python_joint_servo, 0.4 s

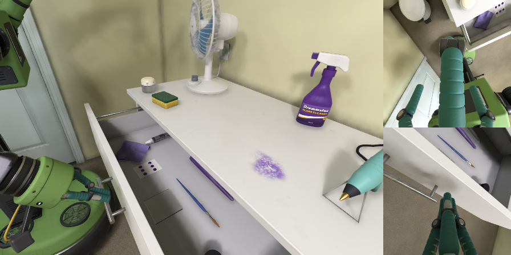R joints 78 130 -110 100 136 -28 -135, 238 -629 160, 67 -5 -74, 69 -33 65, 2. L joints 138 -10 -109 33 139 -115 47, 452 -30 561, 0 0 -100, 0 -100 0, 102. Torso joints 595. Camera 240 -963 515, 49 70 -52, 83 -56 3
right.servo_j([1.359, 2.276, -1.913, 1.740, 2.367, -0.495, -2.352])
right.gripper.move(0.002)
left.servo_j([2.412, -0.178, -1.899, 0.577, 2.432, -2.013, 0.816])
left.gripper.move(0.102)
torso.move(0.595)

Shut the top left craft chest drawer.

right.servo_j([1.337, 2.243, -1.898, 1.741, 2.358, -0.474, -2.317])
right.gripper.move(0.000)
left.servo_j([2.411, -0.178, -1.899, 0.576, 2.432, -2.013, 0.815])
